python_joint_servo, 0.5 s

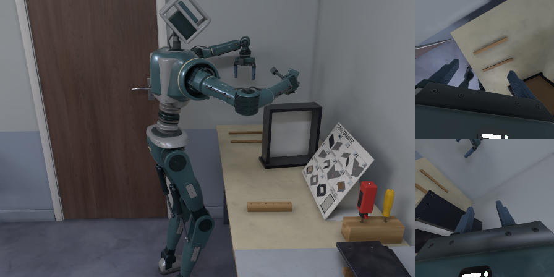R joints 58 80 -56 111 151 -30 -135, 499 -233 447, 55 82 -16, 38 -8 92, 50. L joints 88 42 -71 74 -97 106 61, 553 296 358, 1 0 -100, 51 -86 0, 110. Torso joints 474. Base. Camera -523 -1666 829, 36 86 -36, 92 -39 -1
right.servo_j([1.008, 1.404, -0.981, 1.941, 2.635, -0.522, -2.361])
right.gripper.move(0.050)
left.servo_j([1.528, 0.741, -1.239, 1.293, -1.696, 1.842, 1.066])
left.gripper.move(0.110)
torso.move(0.474)
base.move(0.000, 0.000, 0.000)

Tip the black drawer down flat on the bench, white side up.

right.servo_j([0.320, 1.411, -0.457, 2.009, 2.885, -0.361, -2.886])
left.servo_j([1.528, 0.741, -1.239, 1.294, -1.696, 1.842, 1.067])
